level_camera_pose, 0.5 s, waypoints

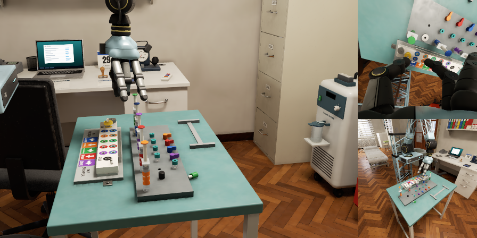R -187 307 1110, -6 100 -6, 45 -3 -89, 35, tips 0 -30 175, 30 122 159, 0 28 178, -30 125 157. Camera 466, 0 34 94, 100 1 0
R453577528494600494545497411035t500500500i500500500m500500500r500500500

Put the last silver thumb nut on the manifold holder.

R460579525501600496595498469035i500503498r500500499
